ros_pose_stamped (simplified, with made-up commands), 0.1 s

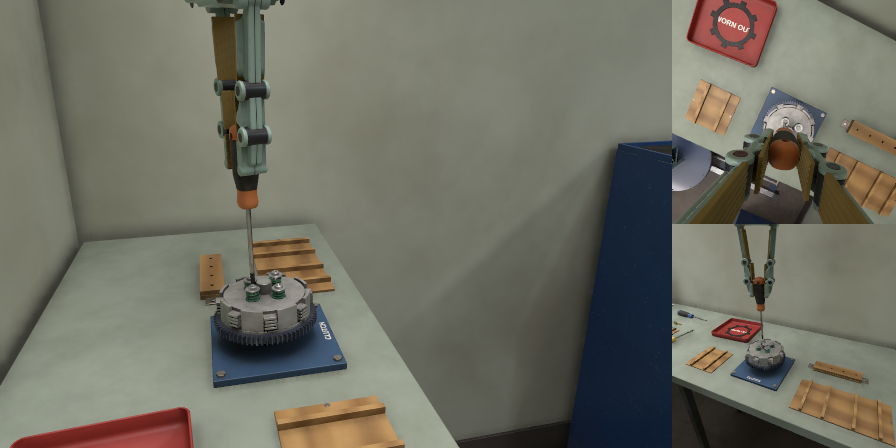R 799 11 276, 0 0 -100, 84 -54 0, 31. Base. Camera 429 524 395, 42 -85 -32, -90 -44 0
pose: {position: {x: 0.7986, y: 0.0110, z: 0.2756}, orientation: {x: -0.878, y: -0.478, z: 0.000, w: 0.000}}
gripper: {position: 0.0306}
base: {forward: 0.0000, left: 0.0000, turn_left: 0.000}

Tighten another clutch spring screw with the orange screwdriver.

pose: {position: {x: 0.7979, y: 0.0107, z: 0.2763}, orientation: {x: -0.780, y: -0.626, z: 0.001, w: 0.000}}
gripper: {position: 0.0213}
